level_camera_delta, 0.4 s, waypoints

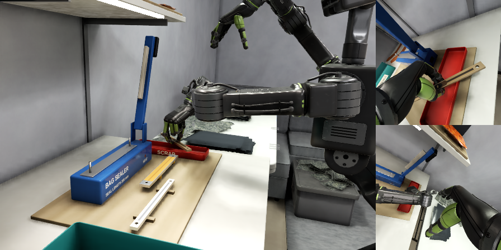R 140 -20 1045, 0 100 0, -87 0 49, 96, tips 15 -12 123, 21 106 124, 4 106 125, -13 107 122, -28 104 102. L -38 324 1041, -1 100 0, 87 1 49, 13, tips 14 -29 125, 24 -56 126, 6 -58 125, -10 -41 57, -21 -41 52. Base. Camera 385, 1 25 97, 100 -4 0

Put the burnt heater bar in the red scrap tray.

R500500500 L499500500500495501488t503479493i497512496m500508496r499499498l500499499 B500500500
